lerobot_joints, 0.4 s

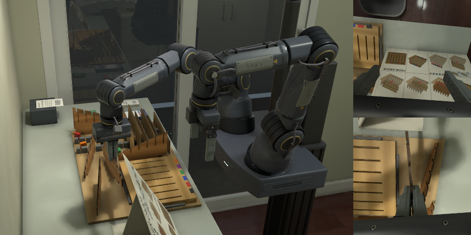R joints -35 72 -13 35 -5 84 113, 594 92 188, 0 0 -100, 99 13 0, 3. L joints 3 3 0 91 -20 85 -2, 388 332 345, 0 0 -100, 0 100 0, 110. Torso joints 588. Base. Camera 780 1313 987, -27 -84 -47, -96 29 4
{"right_j1.pos": -34.9, "right_j2.pos": 71.5, "right_j3.pos": -13.2, "right_j4.pos": 34.6, "right_j5.pos": -5.2, "right_j6.pos": 84.2, "right_j7.pos": 113.0, "right_grip.pos": 3, "left_j1.pos": 3.4, "left_j2.pos": 2.5, "left_j3.pos": -0.4, "left_j4.pos": 91.2, "left_j5.pos": -20.0, "left_j6.pos": 85.2, "left_j7.pos": -2.3, "left_grip.pos": 100, "t1.pos": 588.1, "forward.pos": 0.0, "left.pos": 0.0, "turn_left.pos": 0.0}

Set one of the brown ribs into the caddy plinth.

{"right_j1.pos": -41.3, "right_j2.pos": 61.4, "right_j3.pos": -8.3, "right_j4.pos": 55.1, "right_j5.pos": -11.0, "right_j6.pos": 75.7, "right_j7.pos": 88.0, "right_grip.pos": 0, "left_j1.pos": 3.4, "left_j2.pos": 2.6, "left_j3.pos": -0.4, "left_j4.pos": 91.1, "left_j5.pos": -20.0, "left_j6.pos": 85.2, "left_j7.pos": -2.3, "left_grip.pos": 100, "t1.pos": 588.1, "forward.pos": 0.0, "left.pos": -0.1, "turn_left.pos": 0.0}
